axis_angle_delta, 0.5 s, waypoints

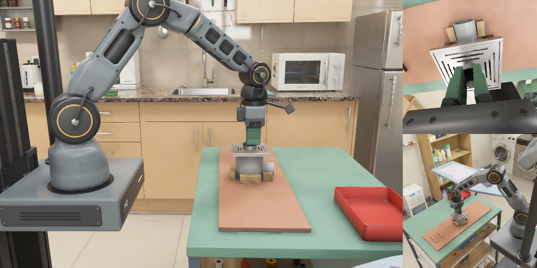R 505 176 128, 0 0 -100, -2 -100 0, 14. Base. Camera 387 -820 399, -3 97 -25, 100 3 -1

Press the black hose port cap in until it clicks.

position: 0.0 0.0 -0.2; rotation: -0.29 0.73 0.62 0.7; gripper: 0.8
base: 0.0 0.0 0.0
